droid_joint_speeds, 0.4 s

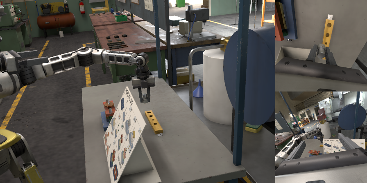R joints 72 11 -33 125 -122 69 30, 362 87 476, 38 92 -7, 92 -38 -4, 110. L joints 103 60 -116 47 -76 85 113, 484 564 132, 0 0 -100, 79 61 0, 28. Torso joints 430. Base. Camera 1217 -551 703, -53 76 -37, 84 54 -9

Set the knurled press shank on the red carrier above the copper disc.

[0.00, 0.00, 0.00, 0.00, 0.00, 0.00, 0.00, 0.00, 0.22, 0.37, -0.02, 0.65, -0.19, 0.04, 0.13, 0.84, 0.000, -0.001, 0.000, 0.001]
